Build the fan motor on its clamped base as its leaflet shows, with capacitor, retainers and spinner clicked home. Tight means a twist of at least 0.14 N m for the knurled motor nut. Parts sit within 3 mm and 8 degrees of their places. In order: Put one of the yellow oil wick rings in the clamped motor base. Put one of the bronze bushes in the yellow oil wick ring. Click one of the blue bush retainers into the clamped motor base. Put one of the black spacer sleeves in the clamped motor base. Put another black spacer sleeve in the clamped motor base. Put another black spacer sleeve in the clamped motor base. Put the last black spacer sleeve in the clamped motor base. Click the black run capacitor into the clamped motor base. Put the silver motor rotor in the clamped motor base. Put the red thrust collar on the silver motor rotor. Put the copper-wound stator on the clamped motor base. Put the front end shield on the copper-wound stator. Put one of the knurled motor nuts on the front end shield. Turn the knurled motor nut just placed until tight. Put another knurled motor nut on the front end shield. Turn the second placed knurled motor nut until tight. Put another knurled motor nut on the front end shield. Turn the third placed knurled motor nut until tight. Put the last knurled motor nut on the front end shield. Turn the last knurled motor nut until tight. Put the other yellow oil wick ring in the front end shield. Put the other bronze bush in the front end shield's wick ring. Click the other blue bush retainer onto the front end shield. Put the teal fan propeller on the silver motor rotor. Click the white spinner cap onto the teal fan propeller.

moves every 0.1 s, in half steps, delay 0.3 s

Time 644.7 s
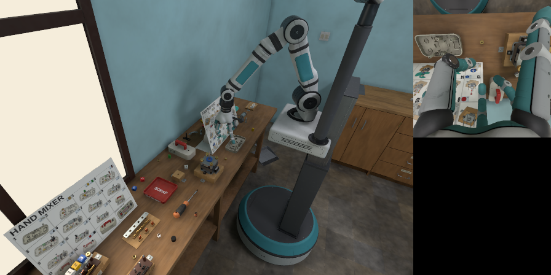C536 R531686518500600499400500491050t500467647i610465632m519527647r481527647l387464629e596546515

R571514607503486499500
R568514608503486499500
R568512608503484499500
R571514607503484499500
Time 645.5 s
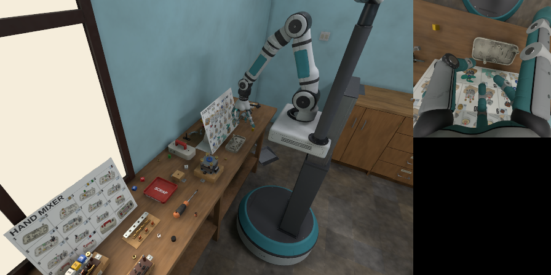C536 R562692565499600499405499468050t500467647i610465632m519527647r481527647l387464629e606544532

R558512615503488499500
R543512621503488499500
R520512625503486499500
R502518623501486498500
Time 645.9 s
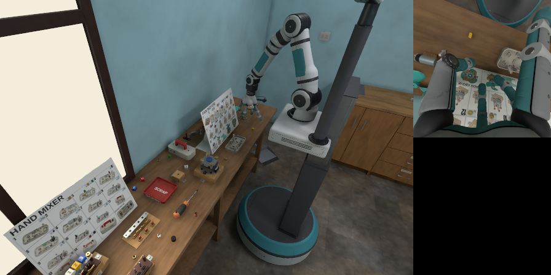C536 R577696590499600499409499459050t500467647i610465632m519527647r481527647l387464629e609547544

R488532610503488499500
R481544586503490499500
R486548548503492499500
R493542519
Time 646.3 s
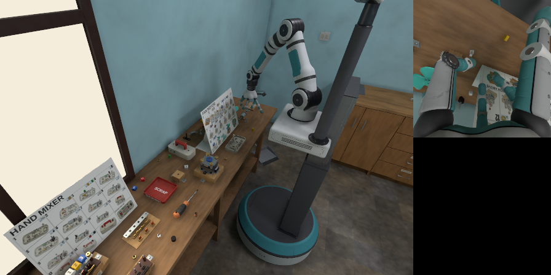C536 R580699616499600499414499450050t500467647i610465632m519527647r481527647l387464629e609554560

R499522504502498501500
hold
R500498500
hold
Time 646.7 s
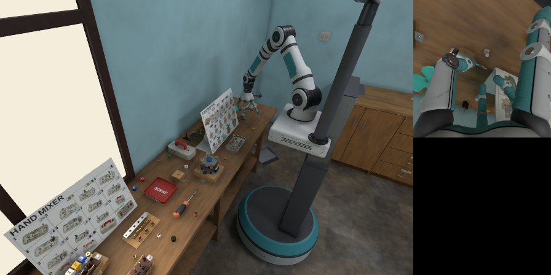C536 R578709626500600499416500446050t500467647i610465632m519527647r481527647l387464629e605564571

hold
hold
hold
R499498497
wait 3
